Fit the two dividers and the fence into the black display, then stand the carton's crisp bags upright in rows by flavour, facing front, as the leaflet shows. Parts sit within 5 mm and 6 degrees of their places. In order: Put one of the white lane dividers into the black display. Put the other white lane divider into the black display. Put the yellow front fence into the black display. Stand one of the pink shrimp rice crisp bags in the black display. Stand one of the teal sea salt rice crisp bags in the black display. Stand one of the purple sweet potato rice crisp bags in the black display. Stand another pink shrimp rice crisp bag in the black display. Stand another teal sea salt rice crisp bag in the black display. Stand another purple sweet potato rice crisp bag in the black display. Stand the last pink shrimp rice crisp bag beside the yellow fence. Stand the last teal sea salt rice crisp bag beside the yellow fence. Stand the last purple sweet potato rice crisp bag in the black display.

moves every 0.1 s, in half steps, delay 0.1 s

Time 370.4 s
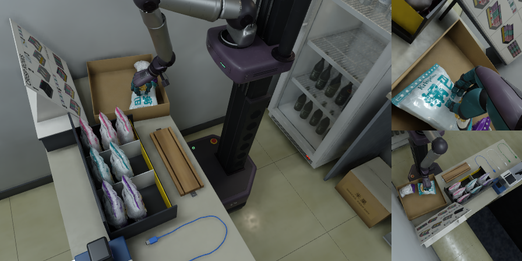C550 R456751507497598521404503471017t515531625i521562625m504563625r488563622l472565609e472617480

R494454497504500501500t500491499i500509500m500509500r500509500l500509500
R502452498510500502500t500491500
R500460498516498503500t500489500i500510500m500510500r500511500l500510500
R501468496520498504500t500488500i500512500m500512500r500512500l500511500
R499476496520500504500l500509500
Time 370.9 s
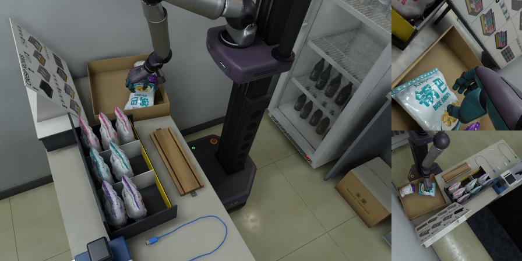C550 R453743506496597525404504471034t515522624i521571625m504571625r488572622l472574609e476609476

R496482497518500503500t500485500i500515500m500515500r500515500l501512500
R496490497516500503500t500493500i500507500m500506500r500506500l500506500
R496496499514500503500t500484500i500515500m500515500r500515500l500514496
R496500499512500502500t500493500i500506500m500506500r500506500l500506498
R496502499512500502500t500483499i500515500m500517500r500515500l500514494
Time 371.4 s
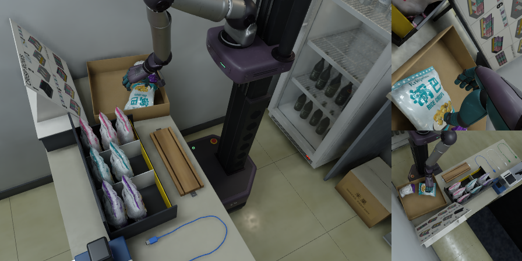C550 R452739505494593537404505471066t515506625i521588625m504587625r488588622l472589609e481608464

R496502499512500502500t500493500i500507500m500507500r500507500l500505498
R498504500512500502500t500486497i500516496m500517497r500516497l500510494
R496504499512500502500t500493498i500506497m500509498r500509498l500507496
R496504499509498504500t500486494i500520489m500515493r500514494l500513491
R496502499508498501500t500481489i500520487m500513491r500513492l499514489
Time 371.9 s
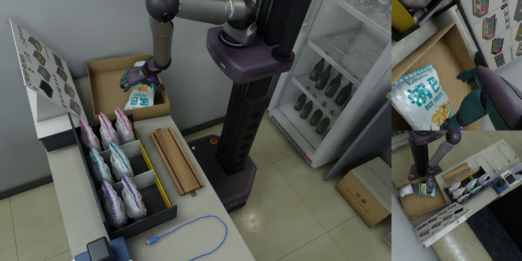C550 R451740505493589545404506472096t515488623i521605624m504608624r487608620l472604602e485611456

R500502502506500501500t501483489m500512492
Rt498489492m500510493r500509494
Rt500496497r500507495l499504496
Rt500499499l499504496
Rl499504496
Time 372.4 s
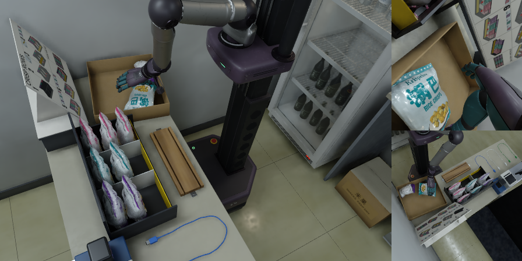C550 R450741505492587549404507472096t514468611i521625612m504624613r487623611l472617592e487614452

R502500502498502500500
R506506503496514501500
R509514504494526501500l500501499
R514520503491536502500
R514524503489540502500m500501500
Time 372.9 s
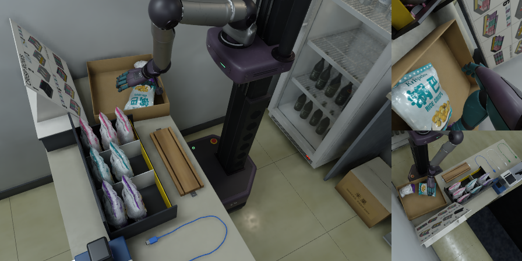C550 R451742505495588547403506478096t515468611i521625611m504625612r487626609l471621588e487614452

R515524505487542502500
R513526506489540502500t500499499i500501499m500501499r500501499l500501499
R511542506492532501500
R508560503494522501500
R506574501
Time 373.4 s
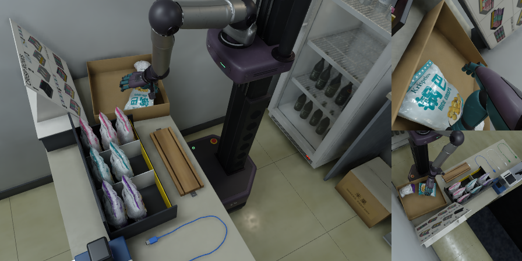C550 R454748506506591540400504507096t515467610i521626611m504626612r487627608l470622587e487619450

R504578503
R502572502500502500500
R502560502t500503503i500494505m500495505r500494505l501494506
R502536500t500510508i500488509m500489509r500488509l502489510
Rt500513508i500487509m500488509r500488509l501489510
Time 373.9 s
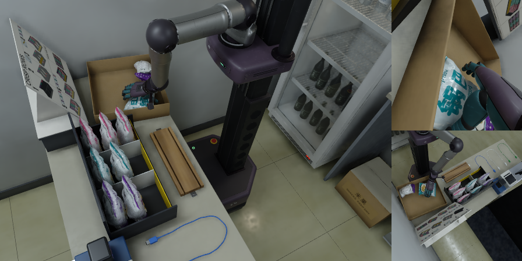C550 R455763506509592539401504513096t515467611i521625611m504626612r487626609l471621588e484634449

R500500500i500486509m500487508r500488508l501490508
R502498502i500485508m500487506r500488506l500489508
R504496503t501503502i501483507m500488504r500487504l500490507
R503496505t500504502i501481505m500488502r500488502l500490506
R506496503t500507504i501483504m500489501r500488501l500492504
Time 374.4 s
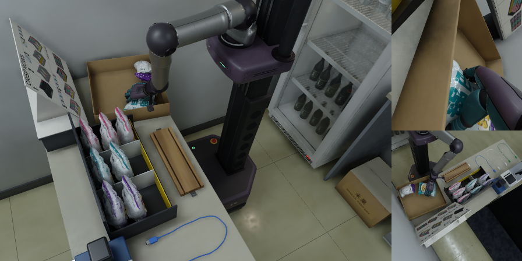C550 R454764505508592539401503512096t515480619i520611622m504606625r487606621l472604603e485635449

R506498503t500509504i501489502m500488500r500488500l501491504
Rt500512504m500495500r500495500l500497501
Rt500513503i501490501m500495500r500495500l500499501
Rt500511502m500497500l500499501
Rt500509501i501490501
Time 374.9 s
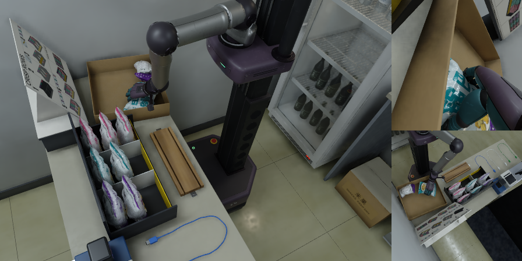C550 R454764505508592539401503512092t515490623i520601624m504594625r487594621l472595607e485635449

Rt500508501i501491501
Rt500507500
Rt500505501r500494500l500496501
Rt500509501i501491502m500497500
Rt500513502i501488502m500495500r500494500l500496501
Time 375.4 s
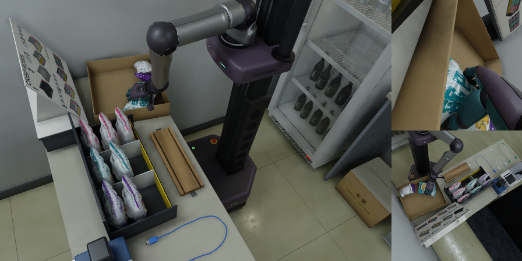C550 R454763505507592539401503512082t515497624i520597624m504592625r487590622l473589609e485635449

Rt500513501
R506502503
R502484502r500498500l499502499
R498458502t500507500i501490501m500497500r500497500l499501499
R490434500t499505500i501494500r500496500l499500499
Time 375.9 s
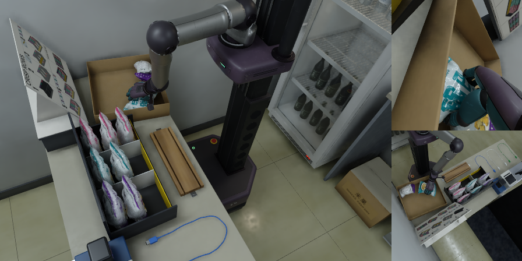C550 R454762505508592539401503512067t516506625i520588626m504588625r487587622l473584611e485634449

R488418498t499503500i500497500r500496500l499500499
R492408499t499502500m500498500r500496500l499500498
R496400499t499502500r500496500
R500396500t499502500i500499500
R504394501t499502500
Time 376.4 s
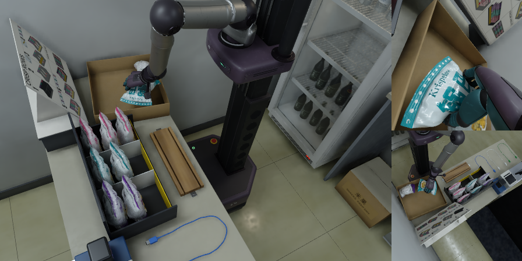C550 R452744505509592539401504512067t516504625i521586626m504586625r488583622l472582609e488617449

R506410503t499502500
R506430503t499502500i501500500
R504458503t499502500
hold
Ri500499500
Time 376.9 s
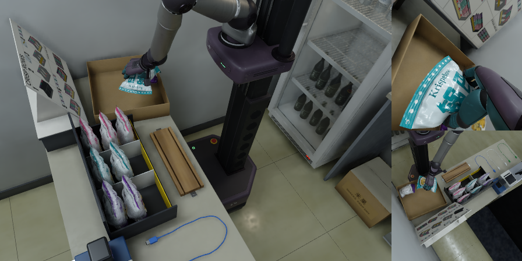C550 R453728505509592539401504512069t516502624i521587626m504585625r487583622l472583609e496600451

hold
hold
hold
hold
Rt499503500
hold
R502498502
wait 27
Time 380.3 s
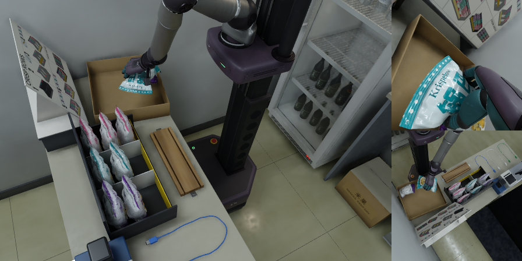C550 R453728505509592539401504512070t515501624i521587626m504585625r487583622l472583609e496599451

hold
hold
hold
hold
R514486488486498501500
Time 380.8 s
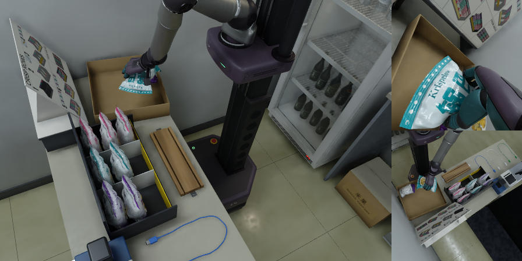C550 R453728505509592539401504512070t516501624i521587626m504585625r487583622l472583609e496599451

R527472474471498501500
R535458466459496501500
R537456462455496502500
R536460458453494502500
R537468454453494502500
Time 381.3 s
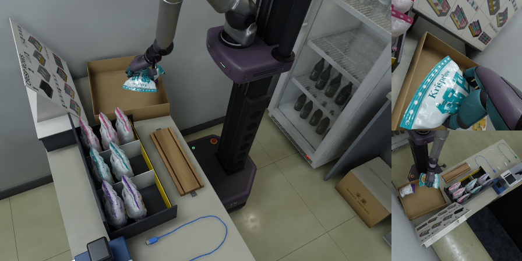C550 R459722498507598517401506509070t515501624i521587626m504585625r487583622l472583609e494585469

R535476452453494502500
R536484450453496502500
R536494446453496502500
R537504444453496502500
R537510442453496502500
